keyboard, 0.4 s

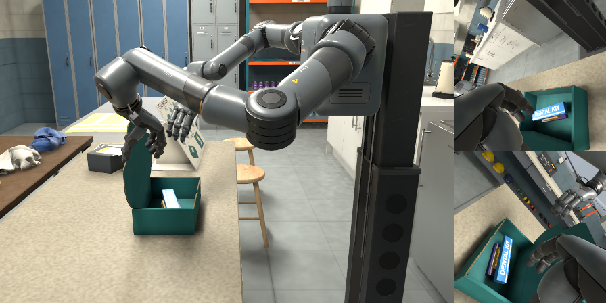R -144 330 1300, -26 97 -2, -15 -6 -99, 68, tips 17 5 124, 27 89 125, 6 90 124, -16 89 121. L -215 300 988, -32 92 21, -69 -7 -72, 69, tips 17 -4 123, 27 -89 124, 6 -89 124, -16 -90 121. Base. Camera 1325, 0 29 96, 100 0 0

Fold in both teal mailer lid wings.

R> a20 r8 w7 i2 q16 j3 L> x1
